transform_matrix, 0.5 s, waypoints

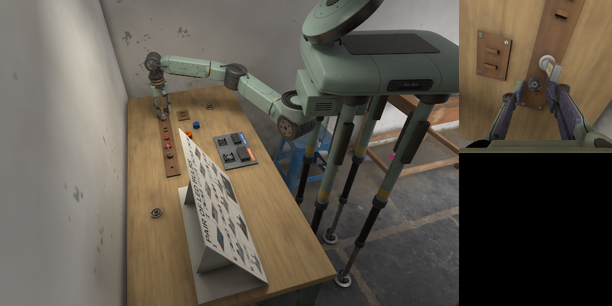R 811 -277 915, 0 0 -100, 86 52 0, 39. Base. Camera 456 909 1657, 3 -76 -65, -100 -1 -3
matrix: -0.516 0.857 -0.004 0.811 0.857 0.516 0.001 -0.277 0.003 -0.003 -1.000 0.915; gripper: 0.039
base: 0.000 0.000 0.000

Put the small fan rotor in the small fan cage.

matrix: -0.516 0.857 -0.003 0.811 0.857 0.516 0.001 -0.278 0.002 -0.002 -1.000 0.908
